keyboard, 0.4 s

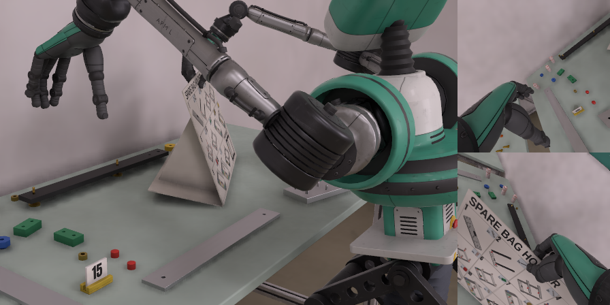R -72 305 1597, 0 100 0, -99 0 -12, 0, tips 16 39 124, 22 52 125, 5 50 123, -12 47 121, -27 49 108. L -226 212 901, -1 100 -1, 83 1 -56, 96, tips 15 10 124, 21 -103 125, 4 -104 125, -12 -104 122, -27 -100 104. Base. Camera 569, 1 30 96, 100 -4 0

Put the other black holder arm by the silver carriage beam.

R> a28 f13 w2 L> x1
